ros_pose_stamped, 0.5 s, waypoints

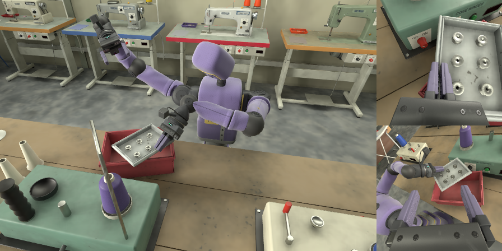R 224 -369 366, 71 59 -39, 53 -81 -25, 68. L 411 -175 142, 67 -45 -59, -56 -83 -1, 3. Camera 963 34 683, -78 -15 -61, -19 98 0
right_pose: {position: {x: 0.2237, y: -0.3687, z: 0.3657}, orientation: {x: -0.815, y: -0.173, z: -0.490, w: 0.256}}
right_gripper: {position: 0.0680}
left_pose: {position: {x: 0.4113, y: -0.1751, z: 0.1416}, orientation: {x: 0.852, y: -0.261, z: 0.434, w: 0.130}}
left_gripper: {position: 0.0035}

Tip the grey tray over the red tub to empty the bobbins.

right_pose: {position: {x: 0.2237, y: -0.3687, z: 0.3657}, orientation: {x: -0.815, y: -0.174, z: -0.491, w: 0.255}}
left_pose: {position: {x: 0.4190, y: -0.1793, z: 0.1527}, orientation: {x: 0.836, y: -0.309, z: 0.440, w: 0.112}}
left_gripper: {position: 0.0000}
